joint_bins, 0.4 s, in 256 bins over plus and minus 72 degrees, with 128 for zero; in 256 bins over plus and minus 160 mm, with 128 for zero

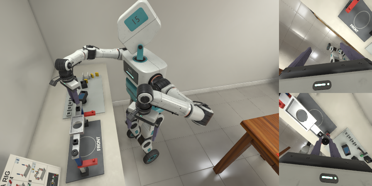R joints 107 1 -86 51 -78 104 -147, 538 -6 313, 0 0 -100, 33 -94 0, 31. L joints 168 79 -135 111 -66 115 -119, 316 415 348, 0 0 -100, 48 -88 0, 128. Torso joints 399. Base. Camera 571 753 989, -42 -61 -67, -85 53 4

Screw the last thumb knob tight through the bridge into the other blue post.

126 141 128 149 128 126 136 42 128 128 128 128 128 128 128 255 128 128 128 128
